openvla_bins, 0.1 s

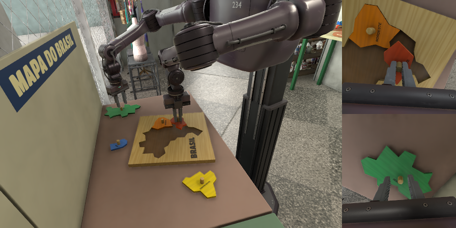R -275 -60 1069, 10 84 54, -64 47 -61, 36. L 32 20 873, 9 84 53, 98 -17 11, 11. Base. Camera 1382, -9 -84 -54

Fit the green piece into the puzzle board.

125 128 130 127 127 128 84 130 128 134 127 122 124 0 128 128 128
